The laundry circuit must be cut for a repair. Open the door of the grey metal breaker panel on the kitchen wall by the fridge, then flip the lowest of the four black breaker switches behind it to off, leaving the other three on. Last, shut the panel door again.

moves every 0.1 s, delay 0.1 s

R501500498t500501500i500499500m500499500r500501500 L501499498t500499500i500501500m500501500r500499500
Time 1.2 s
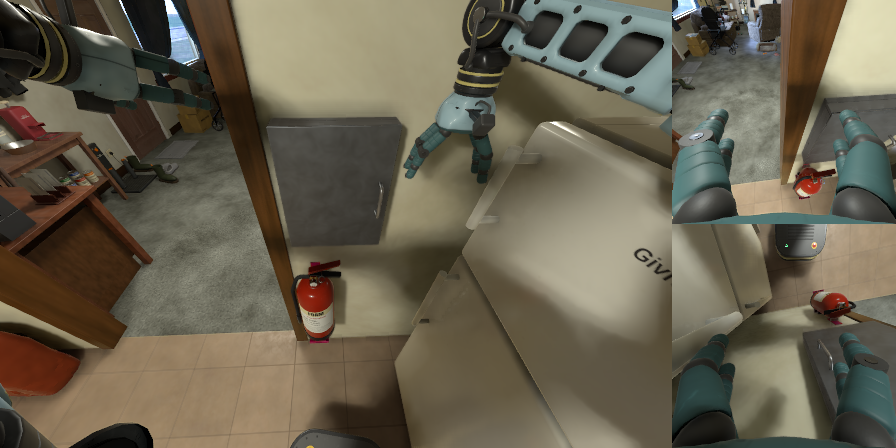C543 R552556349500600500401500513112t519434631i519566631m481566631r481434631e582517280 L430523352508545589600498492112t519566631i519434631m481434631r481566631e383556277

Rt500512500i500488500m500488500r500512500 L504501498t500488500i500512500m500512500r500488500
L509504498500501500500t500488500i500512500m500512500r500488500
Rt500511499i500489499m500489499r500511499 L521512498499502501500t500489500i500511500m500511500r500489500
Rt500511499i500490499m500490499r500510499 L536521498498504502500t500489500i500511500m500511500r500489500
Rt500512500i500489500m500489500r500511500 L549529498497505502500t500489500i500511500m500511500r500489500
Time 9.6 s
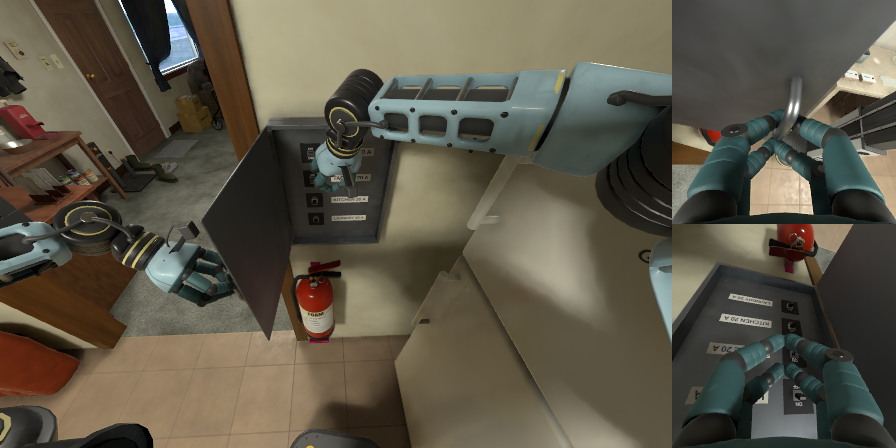C544 R495573362481584551405498468000t519494630i519507630m481507630r481493630e565519285 L451595307576565494510480403000t518503629i519496631m481488633r481495626e374544242

R487547496509492502500
R493534495
R497522495503497501500
hold
hold
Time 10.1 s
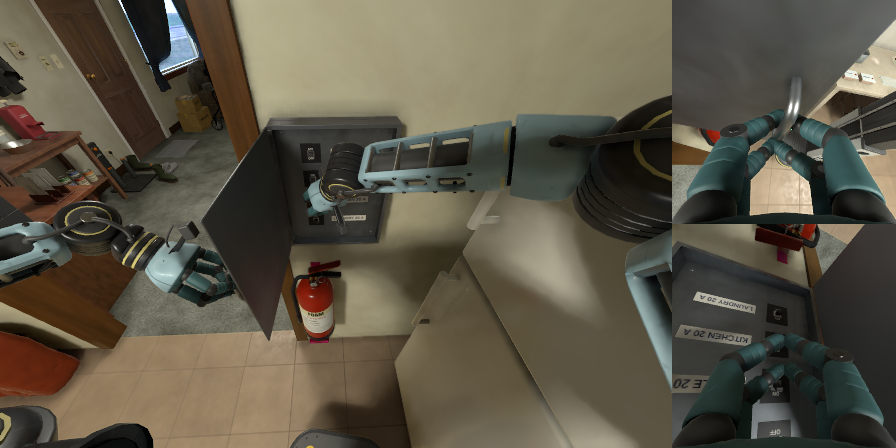C544 R489590362473577558409500459000t519494630i519507630m481507630r481493630e564523287 L450595307576565494510480403000t518503628i519496631m481488633r481495626e374544242

hold
hold
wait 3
R502498495
R503498495
Li500533474
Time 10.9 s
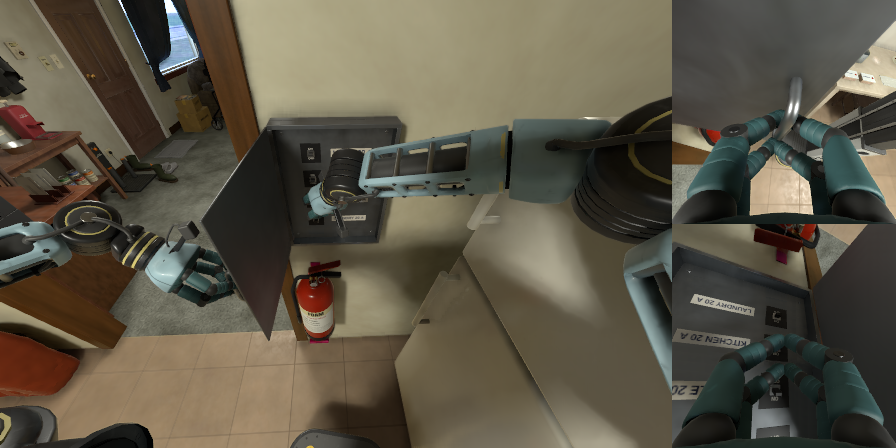C544 R489591361473577558409500458000t519494630i519507630m481507630r481493630e564523287 L450595307576565494510480403000t518503628i519496631m481488633r481495626e374544242

hold
hold
R501499497501500500500 Li500534473
R500503498
R499509500502499500500
R498523505503499501500
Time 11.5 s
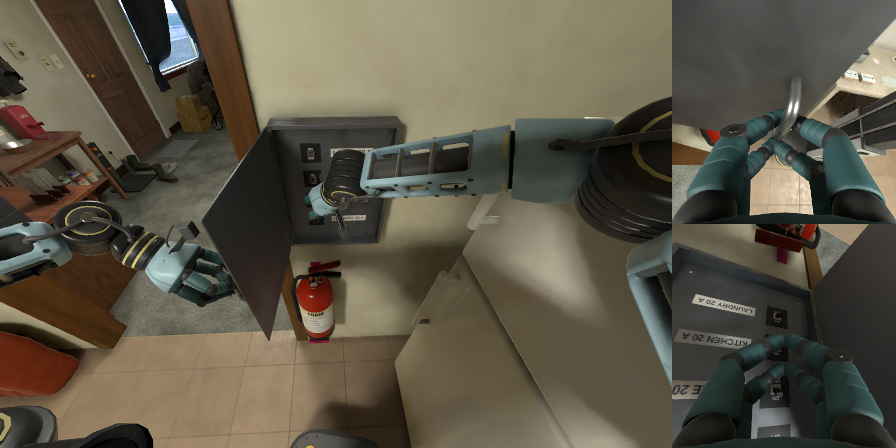C544 R490591361473577558409500458000t519494630i519507630m481507630r481493630e564523287 L450595307576565494510480403000t518504629i519495631m481488633r481495626e374544242

R496535511505498502500
R495544517506497503500e496542516
R494546520508496504500e501554517
R495544521509495505500e503560516
R496540521509495505500e503560511
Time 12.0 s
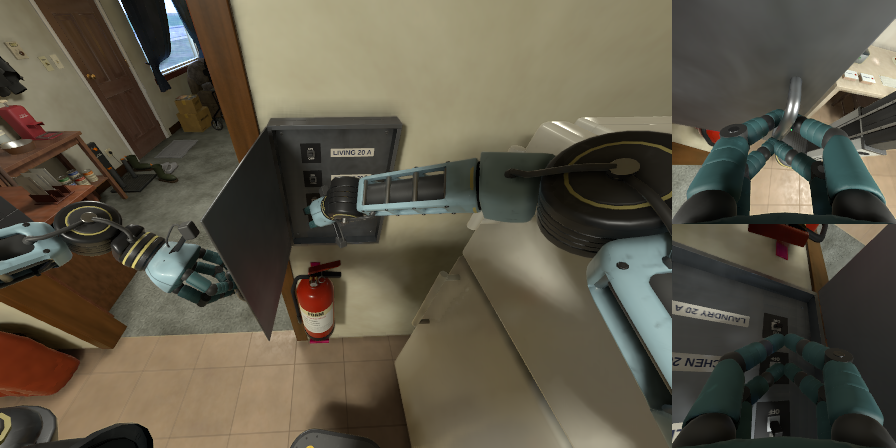C544 R487606368468571562411500455000t519494630i519507630m481507630r481493630e563539293 L451595307576565494510480403000t518504629i519495631m481488633r481495626e374544242

R498533517509496505500e504556507
R500527512507497504500e504549503 Le500501503
R501522506505498502500e502538501
R501519502e499531500
R501518499e500528498
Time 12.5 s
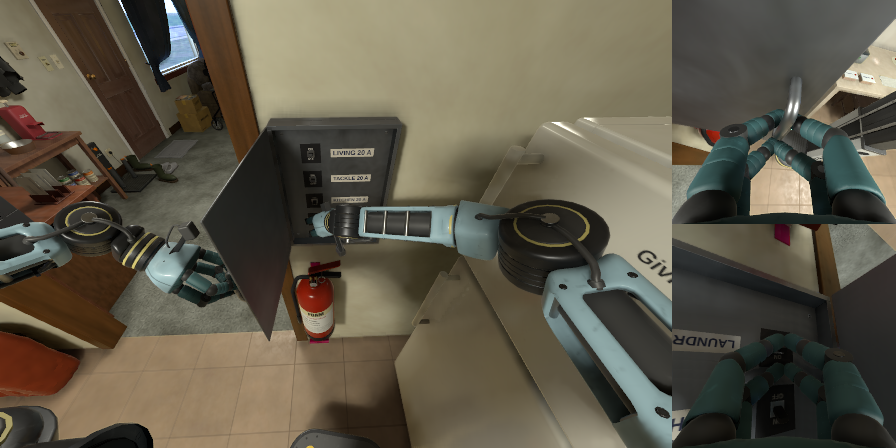C544 R486619375462564567413500450000t519494630i519507630m481507630r481493630e564556294 L450595307576565494510480403000t518504629i519495631m481488633r481495626e374543242

R501517498e500526497
R502516496
Lm500543469
R501504494499501500500
R501500488497502499500
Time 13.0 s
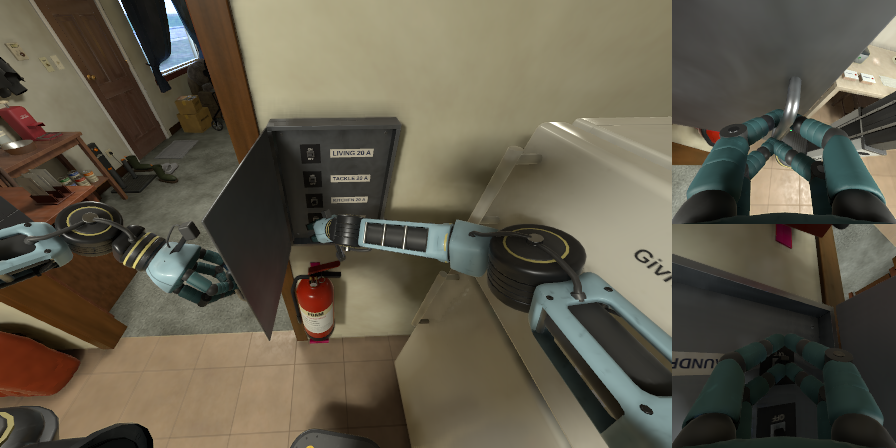C543 R486624376461562568413500450000t519494630i519507630m481508631r481496628e565563294 L450595307576565494510480402000t518503629i519495631m481488633r481495626e374543243

R502487480494504497500
R504472473491505496500m500496498
R505456470490505495500e509464501 Le500501502
R506447471490505495500r500502499e509460499
R505442476491505496500e505460498 Le499505502
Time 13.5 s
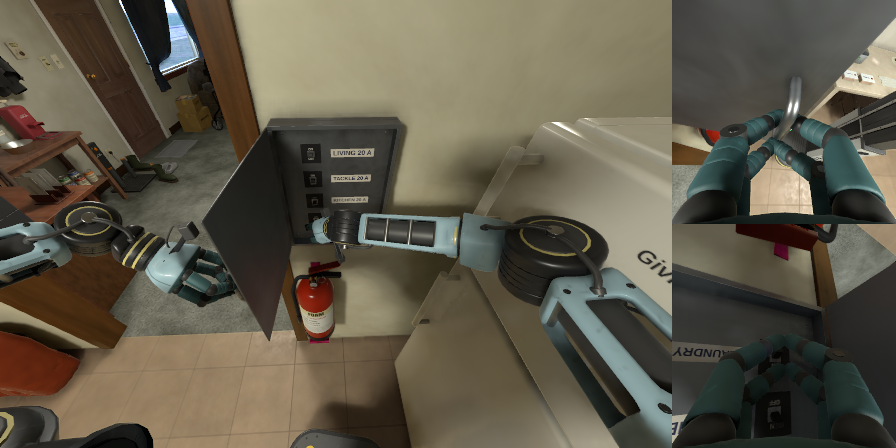C544 R487615368468570564411500455000t519494630i519507630m481507630r481494630e569553294 L450595307576565494510480403000t518504629i519495631m481488633r481495626e374543242

R505440480492505496500e502463497
R504442484493504496500e500467496
R504447486494503497500
R503458490495502498500
R503471492
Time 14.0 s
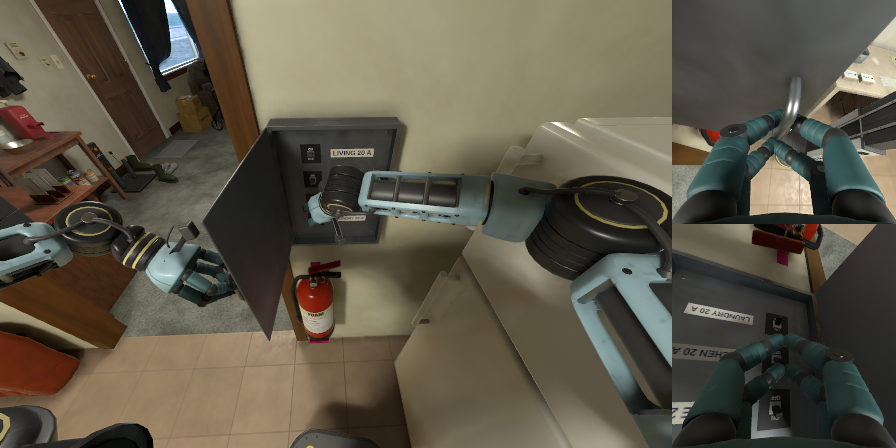C544 R489594362475577558408500460000t519494630i519507630m481507630r481494630e570541293 L450595307576565494510480403000t518504629i519495631m481488633r481495626e374544242

hold
hold
hold
hold
R501498497
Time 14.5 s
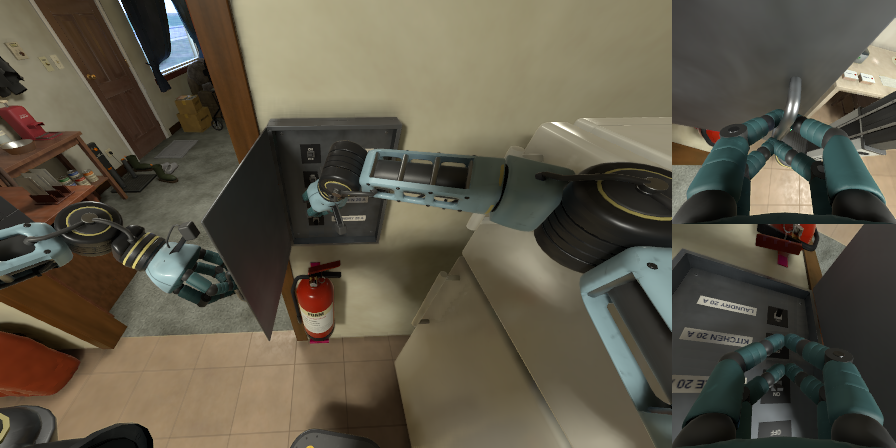C544 R489589361476579557408500461000t519494630i519507630m481507630r481494630e570539292 L450595307576565494510480403000t518504629i519495631m481488633r481495626e374544242

hold
R501495497t500500499i500498499m500498499r500501500 L501500495
R502489498t500493501i500506501m500505501r500493501 L504500495
R503477499499500499500t500485501i500514501m500513501r500485501 L511501494499498499500
R505461500t500485501i500515501m500515501r500484501 L520501493499496499500
R507448500498500499500m500511500 L533501494500494499500
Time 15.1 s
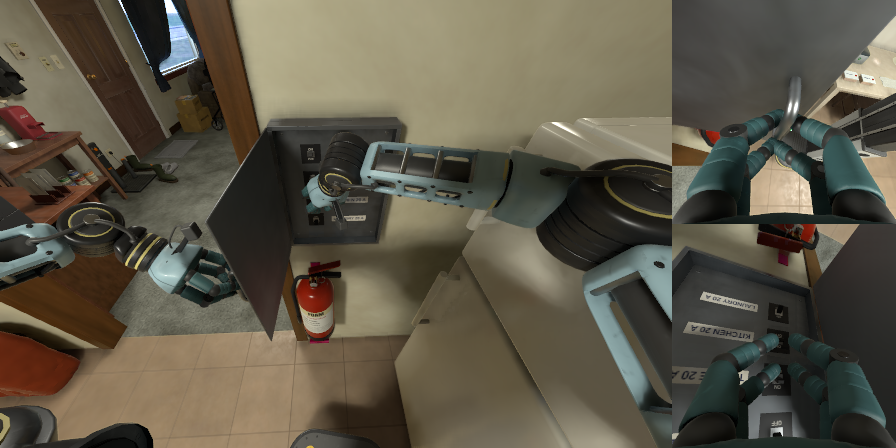C544 R490585362476579556408500461015t519484631i519515631m481515631r481485631e570538292 L452595307576565495511480403000t518504629i519495631m481488633r481495626e374544243

R509442499t500496500i500505500r500495500 L546501495501493500500
R511439498498500499500t500499500m500502500 L557501498503492500500
R514438498498500499500t500501500 L565501503505491500500
R516439498498500499500i500499500m500499500r500501500 L568500509507491499500
R518439496498500499500 L569498515508492499500
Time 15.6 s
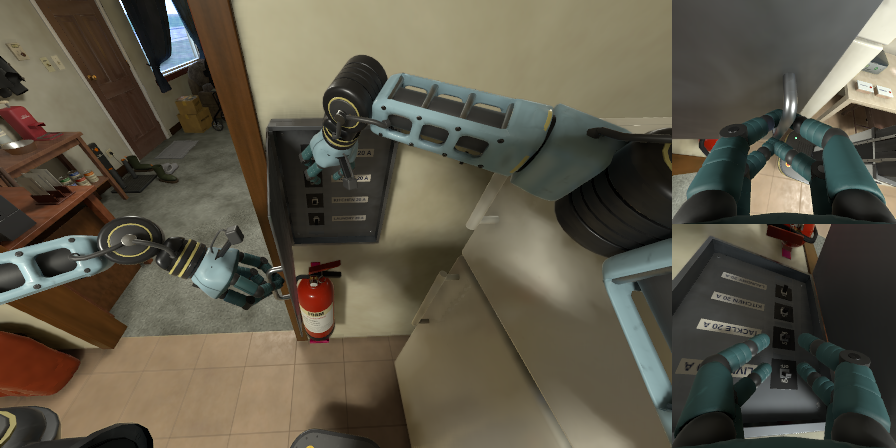C543 R494560363477581554408500461028t519478631i519522631m481522631r481478631e569529290 L474597308575566507522485404000t518503628i519494631m481489633r481496626e375553256

R520440495498500499500t500501500 L568497521509492499500
R522442493498500499500 L567497527509491499500
R522446492498500499500 L565497532509489500500
R521453491498500499500 L562497537508487500500e552537561
R518464492 L558497541507486500500
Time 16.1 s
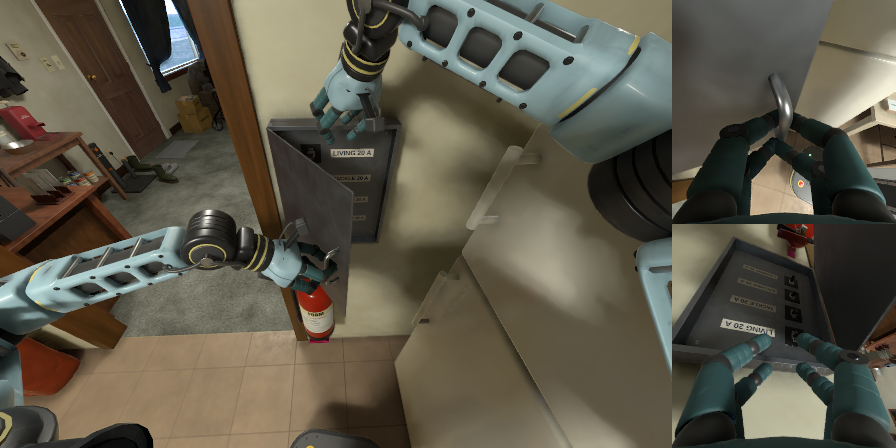C543 R502537361478583551408500461026t519479631i519521631m481522631r481479631e568520286 L499596320572565522533495406000t518503628i519494631m481489633r481496626e389573281

R512476494 L554497545505485500500
R507487496499500500500 L549497549504484500500
L545498552502483500500
R502497498 L540498554502482500500
L535498557501481500500
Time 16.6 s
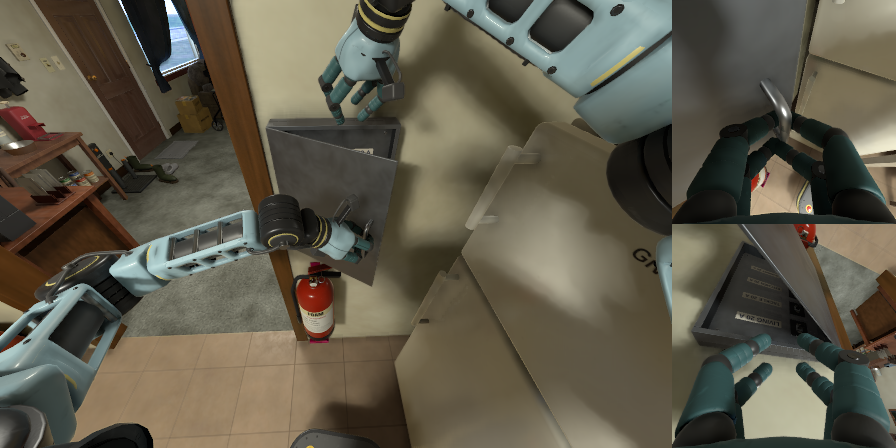C543 R505531359478584550408500461026t519479631i519521631m481522631r481479631e568518285 L518596340565565539552499414000t518503628i519494631m481489633r481496626e411579298

L529498557501481500500
L524498556501481499500
L519498552501482499500
L514499546501484499500
L510499537501487500500
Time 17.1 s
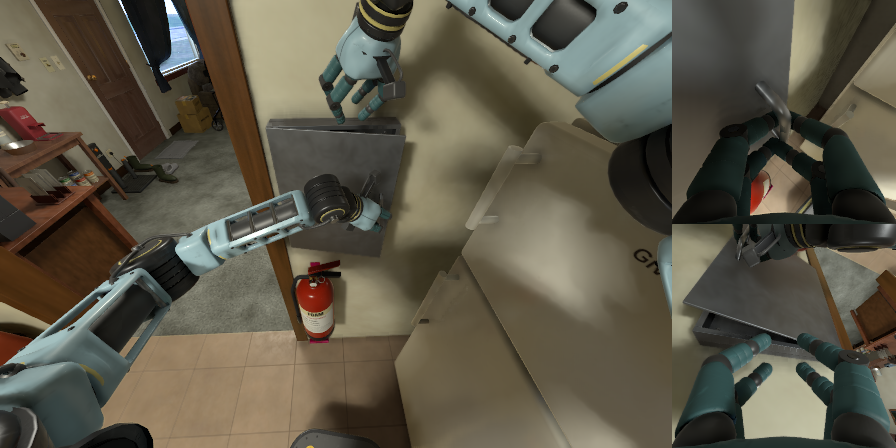C543 R505531359479584550408500461026t519479631i519521631m481522631r481479631e568518284 L527596362554565554571500429000t518503628i519494631m481489633r481496626e428578305

R500500498 L507499527501490500500
L505499518501493500500
L503499511
L502499505501497499500
hold
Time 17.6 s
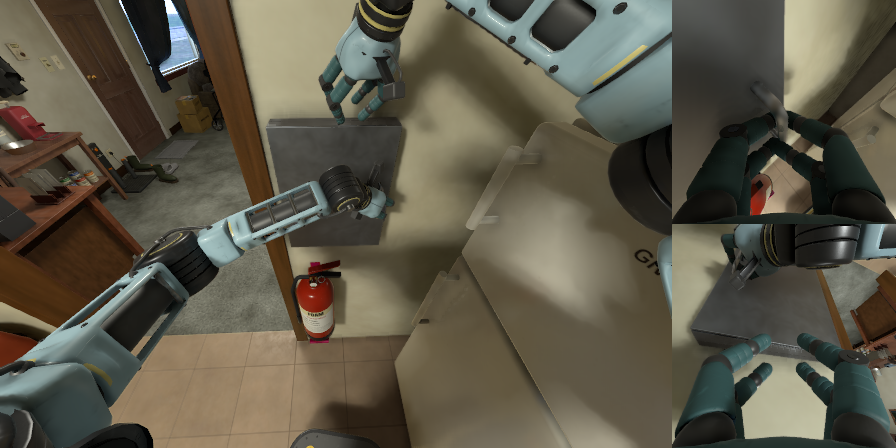C543 R505531359479584550408500461026t519479631i519521631m481522631r481479631e568518284 L529596370549565559577500436000t518503628i519494631m481489633r481496626e434577306

hold
hold
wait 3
R501500500
R501501500
hold
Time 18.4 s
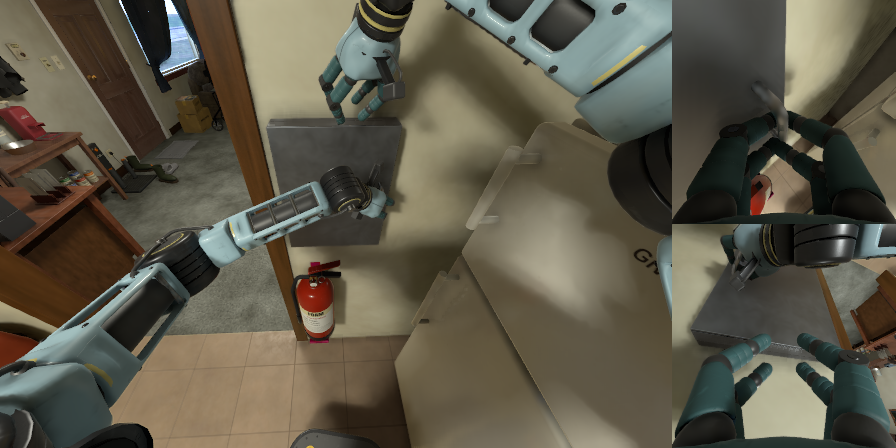C543 R505531359479584550408500461026t519479631i519521631m481522631r481479631e568518285 L529596370548564559578500437000t518503628i519494631m481489633r481496626e434577306

hold
hold
L500499499t500485492i500528480m500535477r500484488
L500499498t500497499i500511494m500516492r500499499
L499499497t500509502i500494499m500498498r500514504
L499499496500500500500t500519502i500482499m500487498r500526505
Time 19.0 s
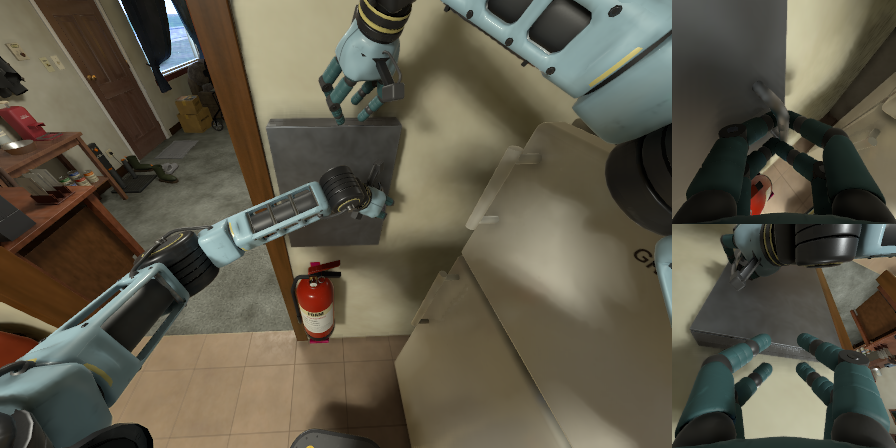C543 R505532360478584550408500461026t519479631i519521631m481522631r481479631e568518285 L528596370548564560578500437000t518505629i519493631m481488633r481498626e434577306

Lt500524502i500475500m500479498r500533505
R501499498 L499500496t500520501i500479500r500527503
L496499493r500515501
L491498490i500490500
L484496483i500491500m500499500
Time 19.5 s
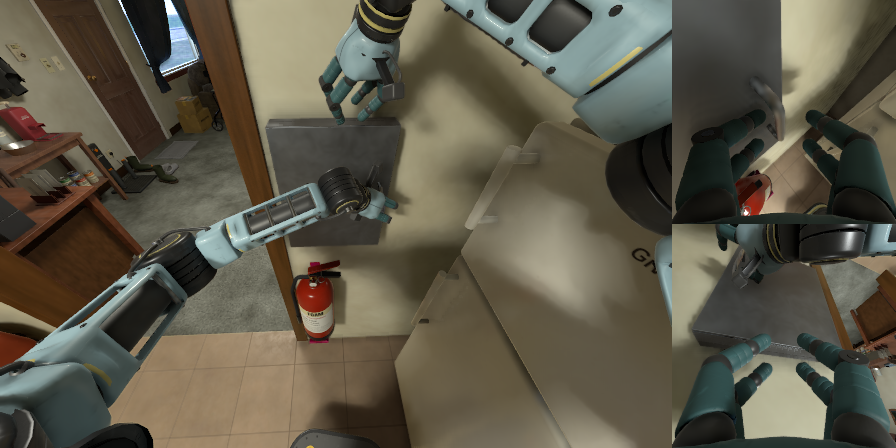C543 R505531360478584550408500461026t519479631i519521631m481522631r481479631e567518285 L527595368548564560578500437045t518531631i519470631m481468631r481531631e432578306

L477494476i500495500
L472492471i500499500
L469492470i500501500
L473493474
L479495481
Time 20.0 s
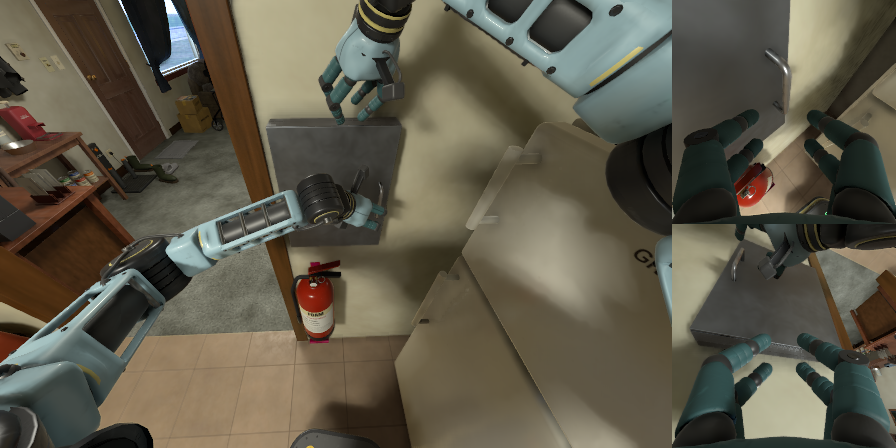C543 R505531360478584550408500461026t519479631i519521631m481522631r481479631e568518285 L517593358549564560578500437049t518532631i519467631m481468631r481532631e420579303

L487497489i500501500
hold
hold
hold
hold
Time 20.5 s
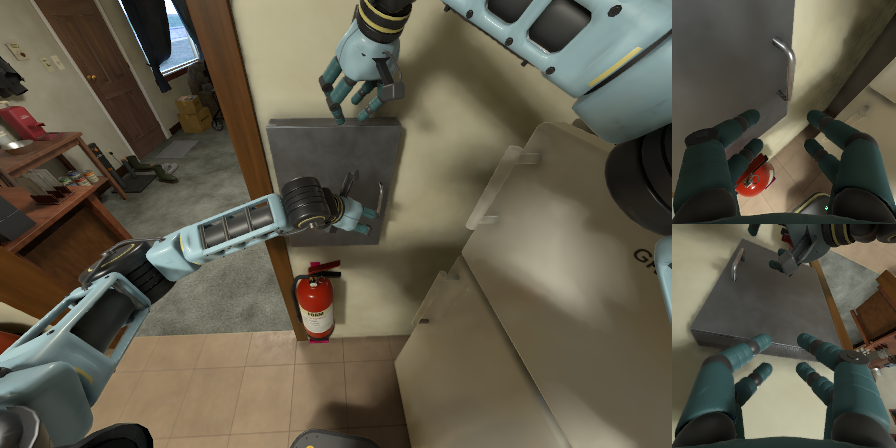C543 R505531360478584550408500461026t519479631i519521631m481522631r481479631e568518285 L514592356549564559578500437048t518532631i519467631m481468631r481532631e417578301

hold
L500499498
R500499498
hold
hold
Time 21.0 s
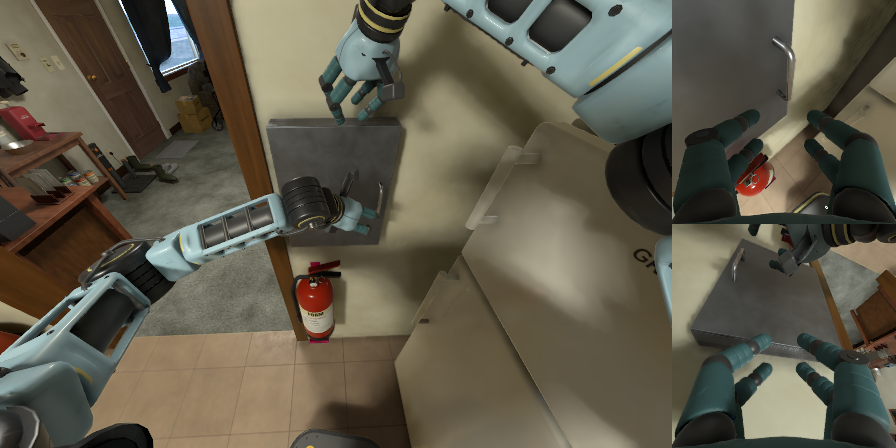C543 R505531360478584550408500461026t519479631i519521631m481522631r481479631e568518285 L514592356548564559578500437048t518532631i519467631m481468631r481532631e417578301

hold
hold
hold
hold
hold
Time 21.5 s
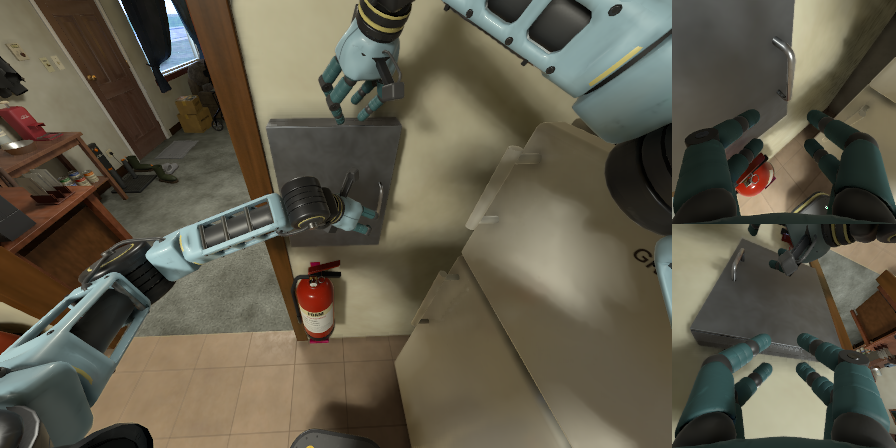C543 R505531360478584550408500461026t519479631i519521631m481522631r481479631e568518285 L514592356548564559578500437048t518532631i519467631m481468631r481532631e417578301

done
